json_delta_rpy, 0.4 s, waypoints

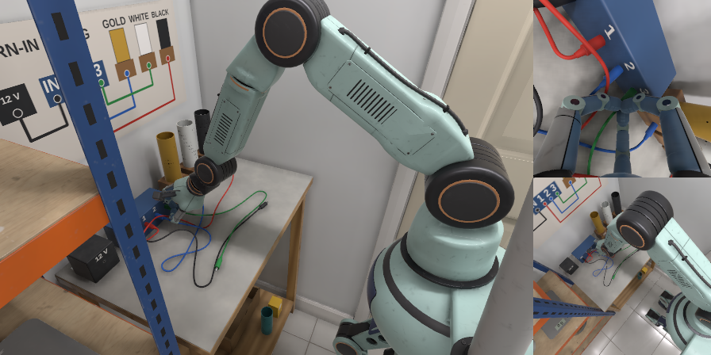R 618 20 40, 65 -2 -76, 36 -87 33, 0, tips 0 -9 134, 5 3 131, -8 6 134. Base. Camera 92 530 627, 35 -74 -57, -91 -42 0

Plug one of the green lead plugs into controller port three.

{"arm": {"position": {"x": -3.9, "y": 0.3, "z": 0.8}, "rotation": {"roll": 0.0, "pitch": 0.1, "yaw": 0.0}, "grip": 0.11, "thumb": {"thumb_x": 0.0, "thumb_y": -7.1, "thumb_z": -0.6}, "index": {"index_x": 8.4, "index_y": 5.2, "index_z": 1.8}, "middle": {"middle_x": -5.7, "middle_y": 2.2, "middle_z": -1.6}}}
